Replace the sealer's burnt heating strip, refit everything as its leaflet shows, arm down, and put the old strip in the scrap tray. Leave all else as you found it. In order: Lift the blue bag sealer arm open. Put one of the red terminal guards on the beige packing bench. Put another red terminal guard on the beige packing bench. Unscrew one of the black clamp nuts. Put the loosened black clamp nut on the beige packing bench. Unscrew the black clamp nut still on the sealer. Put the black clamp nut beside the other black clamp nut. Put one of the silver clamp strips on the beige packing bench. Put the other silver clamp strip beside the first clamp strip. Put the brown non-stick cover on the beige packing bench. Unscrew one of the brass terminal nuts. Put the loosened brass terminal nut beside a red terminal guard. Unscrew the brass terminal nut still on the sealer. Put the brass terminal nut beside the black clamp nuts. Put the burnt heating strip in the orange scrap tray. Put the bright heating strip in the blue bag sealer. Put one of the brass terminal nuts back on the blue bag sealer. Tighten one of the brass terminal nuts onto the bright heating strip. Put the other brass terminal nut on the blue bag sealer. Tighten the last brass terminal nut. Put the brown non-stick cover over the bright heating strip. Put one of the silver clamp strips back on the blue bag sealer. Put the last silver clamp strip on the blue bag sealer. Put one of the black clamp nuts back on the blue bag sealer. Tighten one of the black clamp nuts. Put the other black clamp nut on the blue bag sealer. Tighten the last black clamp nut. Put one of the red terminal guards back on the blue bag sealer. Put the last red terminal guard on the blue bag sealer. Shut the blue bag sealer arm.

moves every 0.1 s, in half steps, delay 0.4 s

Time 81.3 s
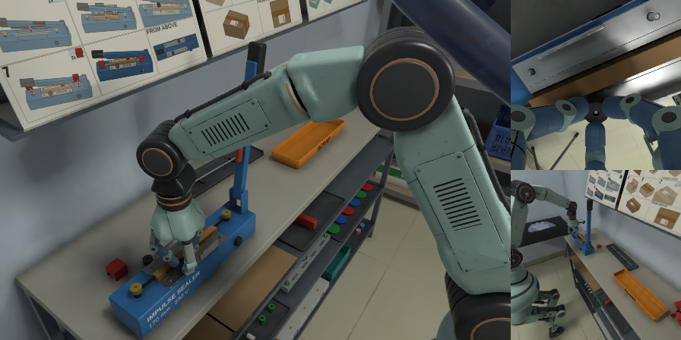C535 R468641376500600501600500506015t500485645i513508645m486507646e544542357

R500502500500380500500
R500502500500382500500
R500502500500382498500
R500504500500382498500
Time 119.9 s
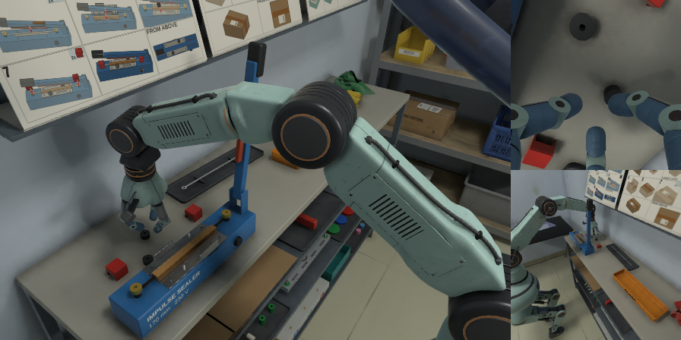C535 R445647410494599512419488557023t500480645i516509645m483509645e523565371

R575484438487508493500
R571492439476484497500
R556496450472470501500
R536500464474466503500
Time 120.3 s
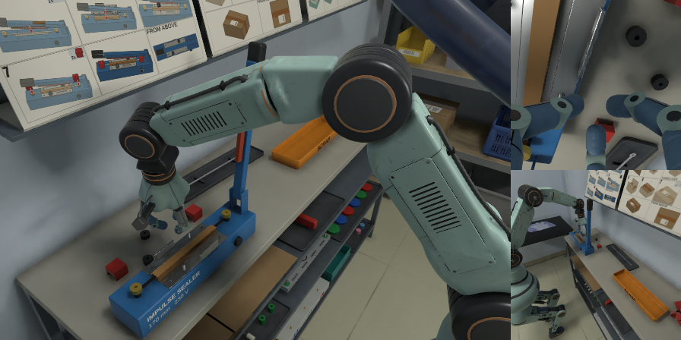C535 R461637398502598521432486572024t500479646i517510646m483510646e536548361

R516502482484478502500
hold
R500500500
R500500500498500500500
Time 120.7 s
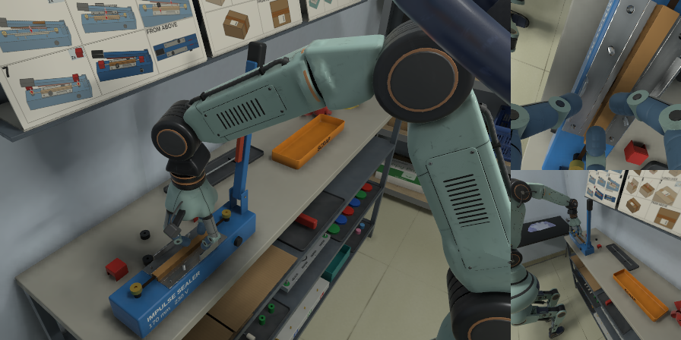C535 R475636386500600506423496564027t500478646i519511646m482511646e549539358

hold
hold
R498516500
R498534500
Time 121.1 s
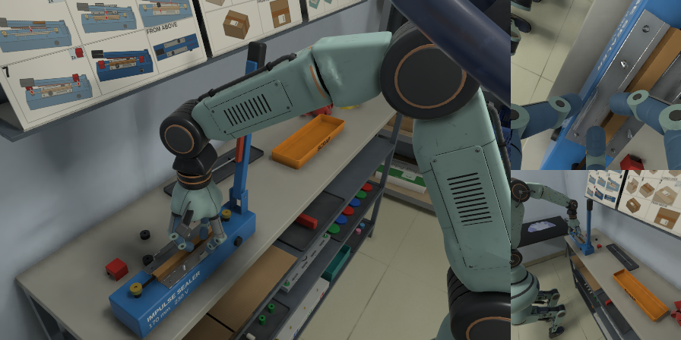C535 R476636384499600501419499559027t500478646i519511646m482511646e551538358

R500536500
R500530500
R500516500
hold
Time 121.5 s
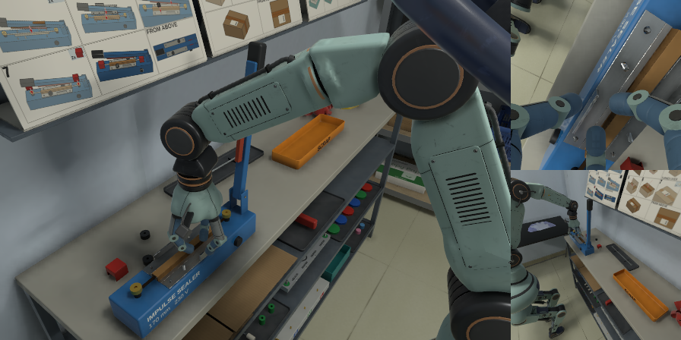C535 R476638384499600501419499559027t500478646i519511646m482511646e551539358

R500500500
hold
Rt500505500i496498500m504498500
hold
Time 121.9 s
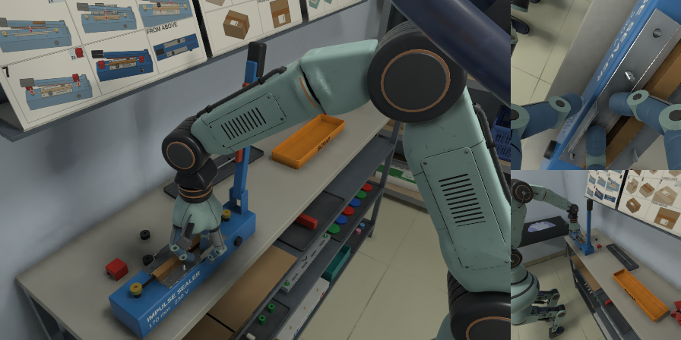C535 R476643384499600501419499559027t500478646i519511646m482511646e548540359

Rt500505500i496498500m504498500
Rt500505500i496498500m504497500
Rt500505500i496498500m504497500
Rt500505500i496498500m504497500
Rt500505500i496497500m505498500
Rt500505500i496497500m505498500
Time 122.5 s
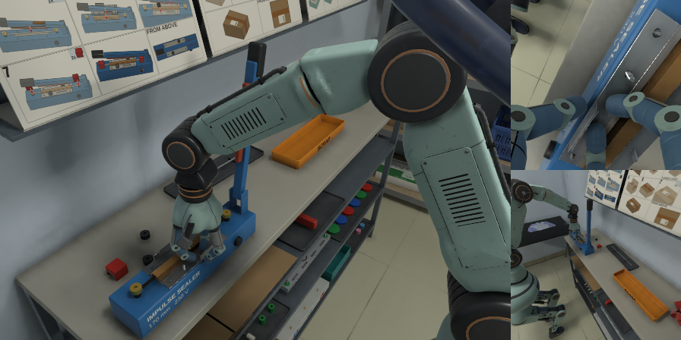C535 R476643384499600501419499559019t500483646i516509646m485509647e548540359

Rt500503500i496497500m505497500
Rt500499500i495498500m505497500
Ri500500499m505496499
Rt500516492i483490489m517489488
